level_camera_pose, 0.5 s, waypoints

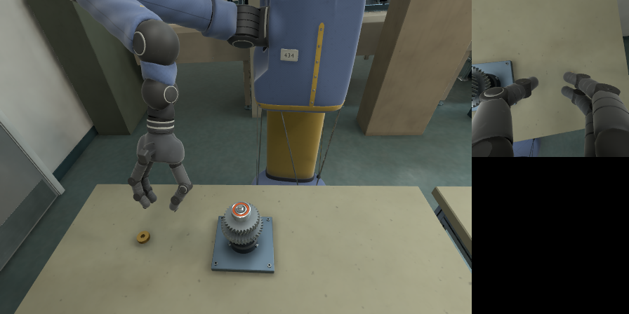R -221 486 396, -15 91 -38, -96 -5 26, 45, tips 0 -34 177, 15 33 178, -15 33 178. Base. Camera 649, -5 67 74, 100 7 0
R445621349485591462404495526045t500500500i500500500m500500500 B500500500

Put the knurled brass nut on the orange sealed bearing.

R424644350486595471406497535045t500500499
